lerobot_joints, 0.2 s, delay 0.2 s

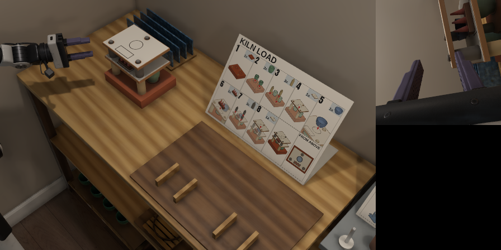R joints -79 110 117 114 121 -39 57, 766 44 199, 62 -78 0, 0 0 -100, 48. Torso joints 618. Base. Camera -99 -782 1154, 57 30 -77, 45 -89 -1
{"j1.pos": -78.9, "j2.pos": 109.7, "j3.pos": 116.9, "j4.pos": 114.1, "j5.pos": 120.8, "j6.pos": -38.6, "j7.pos": 56.9, "grip.pos": 43, "t1.pos": 618.3, "forward.pos": 0.0, "left.pos": 0.0, "turn_left.pos": 0.0}

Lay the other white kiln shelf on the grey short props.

{"j1.pos": -86.9, "j2.pos": 112.3, "j3.pos": 112.9, "j4.pos": 115.6, "j5.pos": 128.3, "j6.pos": -41.8, "j7.pos": 47.4, "grip.pos": 75, "t1.pos": 617.8, "forward.pos": 0.0, "left.pos": 0.0, "turn_left.pos": 0.0}
